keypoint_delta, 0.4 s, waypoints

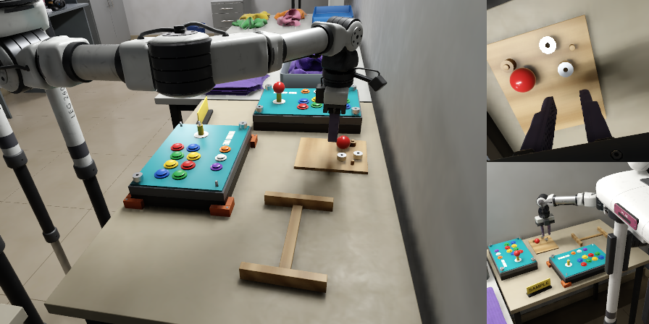R 184 402 759, -2 100 -1, -29 -1 -96, 28. Base. Camera 480, -4 52 85, 100 7 0

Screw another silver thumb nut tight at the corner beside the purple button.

R516514490508500499500500501 B500500500
